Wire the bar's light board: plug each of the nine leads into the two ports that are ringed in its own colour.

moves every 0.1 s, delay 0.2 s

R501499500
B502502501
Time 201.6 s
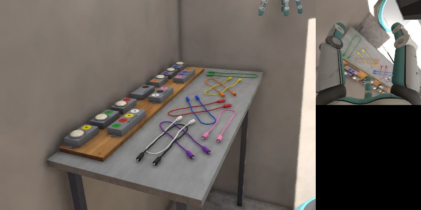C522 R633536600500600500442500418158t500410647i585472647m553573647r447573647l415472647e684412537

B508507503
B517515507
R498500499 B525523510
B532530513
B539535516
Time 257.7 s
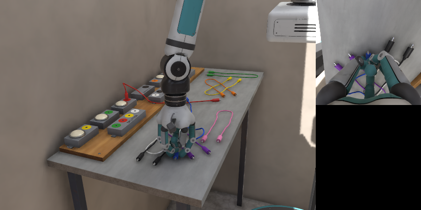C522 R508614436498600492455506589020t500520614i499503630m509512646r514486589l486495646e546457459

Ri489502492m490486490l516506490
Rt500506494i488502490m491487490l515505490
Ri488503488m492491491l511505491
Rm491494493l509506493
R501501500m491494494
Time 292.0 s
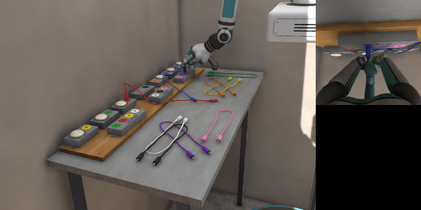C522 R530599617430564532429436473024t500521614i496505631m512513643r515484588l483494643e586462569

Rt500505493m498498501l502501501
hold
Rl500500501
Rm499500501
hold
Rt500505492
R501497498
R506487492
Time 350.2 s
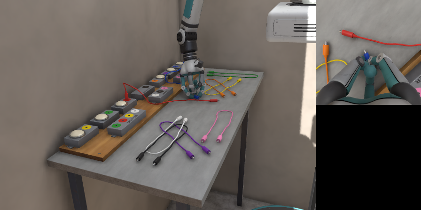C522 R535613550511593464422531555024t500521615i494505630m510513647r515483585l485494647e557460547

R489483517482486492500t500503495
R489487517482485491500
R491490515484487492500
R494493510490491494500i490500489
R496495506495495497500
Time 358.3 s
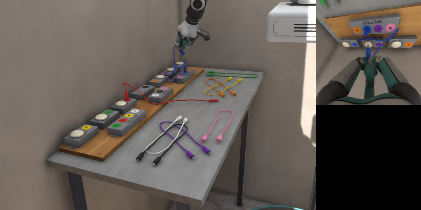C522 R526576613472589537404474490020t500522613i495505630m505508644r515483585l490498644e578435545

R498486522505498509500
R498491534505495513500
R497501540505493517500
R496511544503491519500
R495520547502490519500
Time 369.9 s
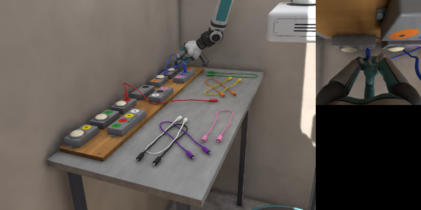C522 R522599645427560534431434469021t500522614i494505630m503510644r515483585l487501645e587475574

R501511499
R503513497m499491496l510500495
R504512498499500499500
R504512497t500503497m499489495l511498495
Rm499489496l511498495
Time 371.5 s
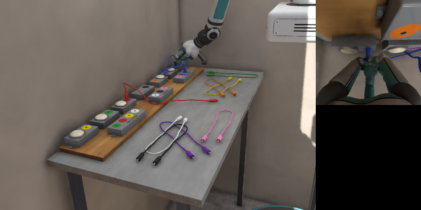C522 R521600645432565532427438471021t500522614i494505630m503510644r515483585l487501645e586474573

Rm503502501l499498500
R501499499t500503496m501498502l502497502
Rm500495502
hold
Rm500497501l502499500
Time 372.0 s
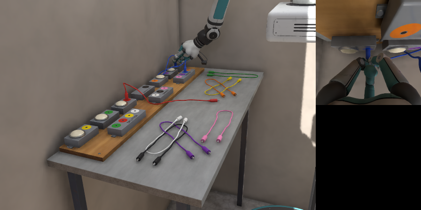C522 R521600645432565532427438471026t500522614i495504631m508516645r515483585l484498645e586474573

hold
hold
R506487491499500499500t500503497
R512475481499501497500
R515470466499503490500
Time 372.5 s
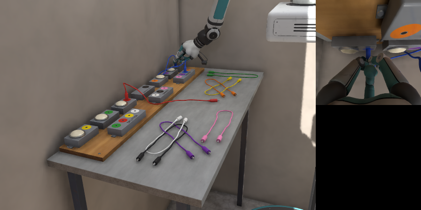C522 R521600645432566532427438471023t500522615i494504630m509512647r515483585l486496647e586474573

R514473451498503483500
R510477442499502477500t500502496
R508484440500501473500t500502495
R505490445499499474500
R504494452499498477500
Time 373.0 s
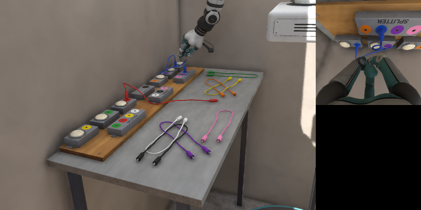C522 R528587623453582533412459476023t500522614i495504631m509512647r515483585l486496646e583449561

R504497454499498477500t500503497
R503499446497497473500t500503498
R502500438495495470500i490501489
R501502435492494469500
R501503437490495469500
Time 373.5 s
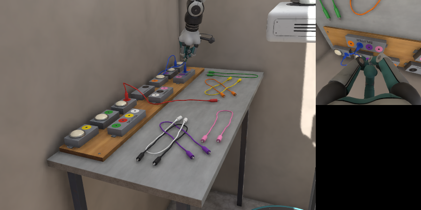C522 R531585597493595530404502472023t500521614i494504630m509512647r515483584l486496646e573437543

R500506437488495469500t500503496
R500508438486496470500i490501489
R500510439484497472500
R499512441483498474500
R499514446484497478500t500503497
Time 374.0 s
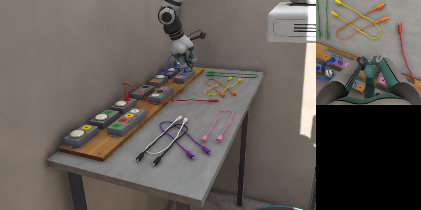C522 R532587563543590513420544459023t500522614i495505630m509512647r515483585l486496646e556443530

R500516454487497483500
R501516467492497489500i490500489
R501515479496497494500
R501508490498498498500
Rt500502496
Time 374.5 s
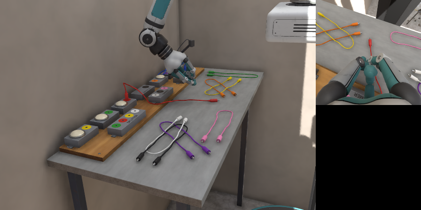C522 R532594539568573498439556444023t500522614i494504630m509512647r515483585l486496646e542461522

hold
R502500501
Ri490501489
Rt500503497
Ri490501489
Rt500503497
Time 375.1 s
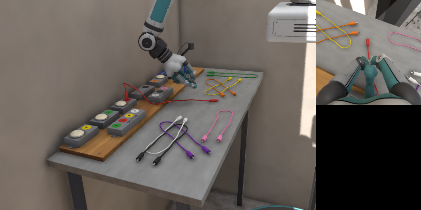C522 R532596538569572498440556443023t500522614i494504630m509512647r515483585l486496646e540464521

Rt500503497
hold
Rt500503496
Ri490501489
hold
R501499502
R501500502t500503497
hold
Ri491500489
hold
hold
Rt500502496
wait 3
R505502500500499500500t500503497i490501488
R510506500501498501500t500503498
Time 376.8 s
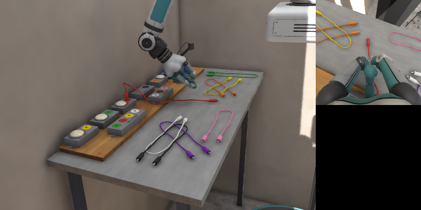C522 R532596538569572498440556443023t500522613i494504630m509512647r515483585l486496646e540464521

R517511500501497502500
R521516500501497503500
R523519500500498502500
R522520500t500502496
R520521500499500498500i490501488
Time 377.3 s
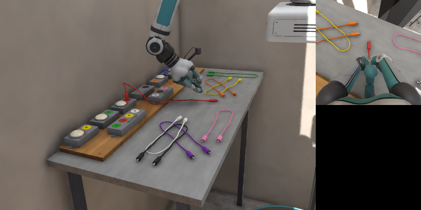C522 R539602538567574502441555441024t500522613i495505630m509512647r515483585l486496646e540464521

R516520500499501497500
R510516500
R504512501
R502508501t500503498
R501505500
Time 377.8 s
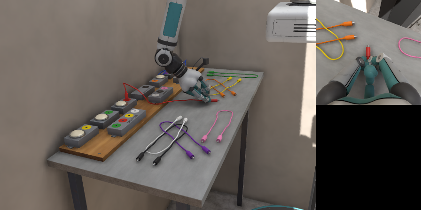C522 R547612538569572501442556441023t500522613i494505629m509512647r515483584l486496646e539471524

Ri490500488
R501502500m498503501l498502501
Rt500502496i490501488m497505501l497504502
Rm496507502l495505502
Rm495510502l493507503
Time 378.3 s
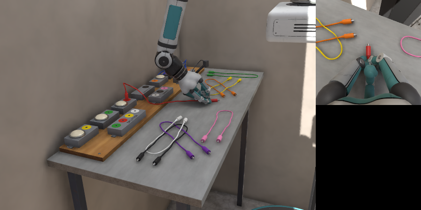C522 R547614538569572501442556441023t500522613i495504630m510509646r515483585l488494646e538474524

Rm494511502l491508503
Rt500502499i494499497m490503501l501509501
R501502500i491500489m487489489l515509489
Rt500502499m487489489l514509489
Ri491501489m492494493l509507492
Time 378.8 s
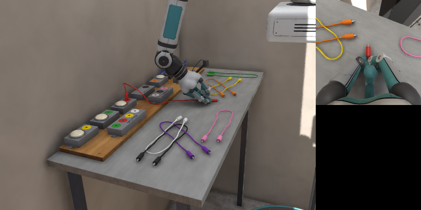C522 R547613538569572501442556441021t500521614i494504631m507509646r515482584l490496647e538473524

Ri491501489m492496495l507508494
Rt500502497l506508495
Rm492497496
Rm493497496
Rt500502498
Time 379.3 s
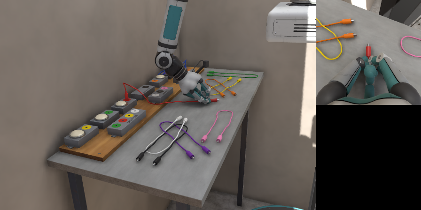C522 R547614538569572501442556441020t500522613i495504630m505507644r515483585l492497644e538474524

Rt500502499l506507496
hold
hold
R501497500
R500492500
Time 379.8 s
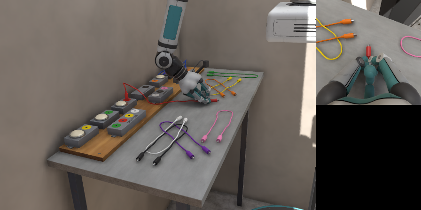C522 R547614538569572501442556441020t500522614i494504629m505508644r515482584l492497645e538474524

R497481497500499502500t500502498l507506495
R492469493500500506500t500502498m492493494l510506493
R482461485500503514500m491492492l511507492
R474458479499507522500m490491491l512507491
R468462474499511528500m489490491l513507491
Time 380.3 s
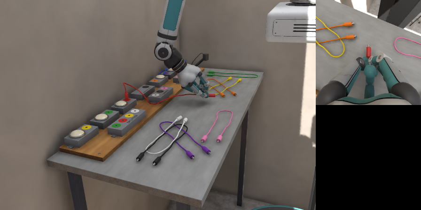C522 R544605536564577501438552441021t500522613i495505630m505509644r515483585l491498645e540465522

R465468471500513531500i490500489m489491491
R462474469501513532500
R459477468501513532500
R457480466503512532500
R457483466505511531500
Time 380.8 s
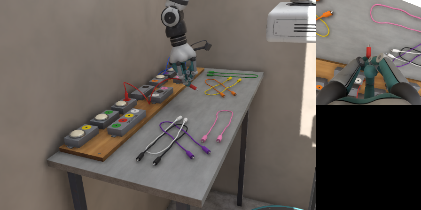C522 R524588520516599494411512457020t500522614i494505629m504508644r515482584l491498645e554436513

R469489475504507522500
R484495487502504512500
R491498494501502506500
R492498495501501505500
R493497493501501505500
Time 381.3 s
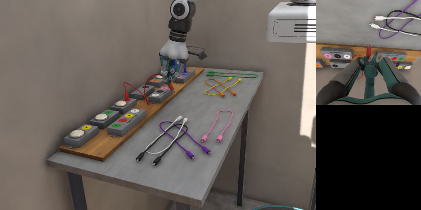C522 R506583508478597501407479469020t500522613i495505630m504508644r515483585l491498645e561428502

R493497492501501505500
R493497493501501505500
R494498495502501505500
R494498495502501505500
R494498494502502504500
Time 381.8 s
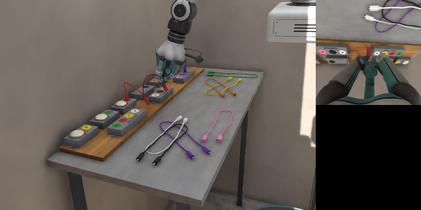C522 R502582505469595504409472470020t500522613i495505630m504508644r515483584l491498645e560428499

R493498494502502504500
R493497494502501505500
R484497487504502510500
R468498474508504517500
R455501464512506522500
